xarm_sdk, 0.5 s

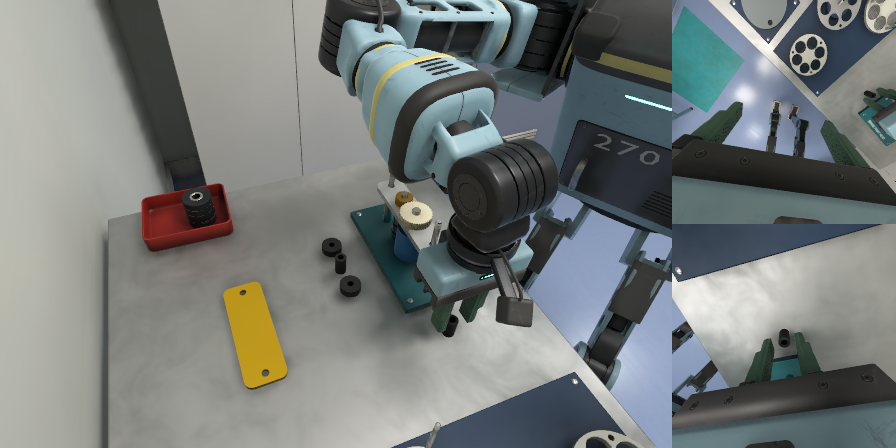R 515 -124 38, 0 0 -100, 86 -50 0, 30. L 483 130 216, 0 0 -100, 0 -100 0, 110. Base. Camera 837 -53 491, -55 -44 -71, -63 77 1
right.set_servo_cartesian([515.4, -124.4, 37.6, 179.9, -0.2, 59.8])
right.set_gripper_position(233)
left.set_servo_cartesian([482.6, 130.1, 216.2, -180.0, 0.0, 0.0])
left.set_gripper_position(850)
base.move(0.0, 0.0, 0.0)

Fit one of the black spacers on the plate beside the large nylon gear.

right.set_servo_cartesian([515.5, -124.4, 22.7, 179.9, -0.3, 60.0])
left.set_servo_cartesian([482.7, 130.1, 216.2, -180.0, 0.0, 0.0])
base.move(0.1, 0.1, 0.0)
